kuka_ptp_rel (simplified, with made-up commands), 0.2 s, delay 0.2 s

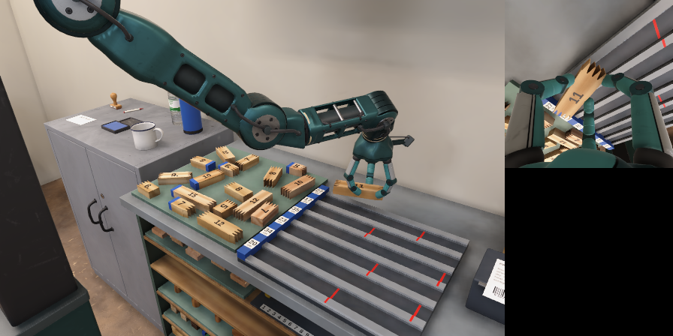R joints 29 42 51 33 -69 123, 598 -224 87, 0 0 -100, -92 -39 0, 44, tips 0 -33 152, 26 15 152, -24 14 151. Torso joints 794. Base. Camera -180 -561 579, 64 61 -46, 67 -74 -5

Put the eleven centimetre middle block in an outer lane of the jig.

PTP_REL {A1 1.17, A2 0.51, A3 -3.79, A4 -1.31, A5 4.76, A6 2.48}
GRIP(28.5)
